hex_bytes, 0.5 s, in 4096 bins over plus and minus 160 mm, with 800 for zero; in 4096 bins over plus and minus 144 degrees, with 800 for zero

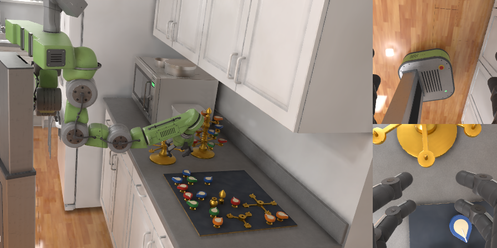R 57 780 1743, -17 83 53, 96 1 29, 46, tips 18 -31 146, 18 31 146, -18 31 146, -18 -31 147. L -680 858 2137, 0 100 0, 92 0 39, 126, tips 18 74 147, 18 -74 147, -18 -74 147, -18 74 147. Base. Camera 893, 4 35 94, 99 -13 0

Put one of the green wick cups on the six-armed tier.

33293A6F09457CF5E5A318008008008008008008008008008008008007F77FF7FB800800800000800800800800800800800800800800800800800800800
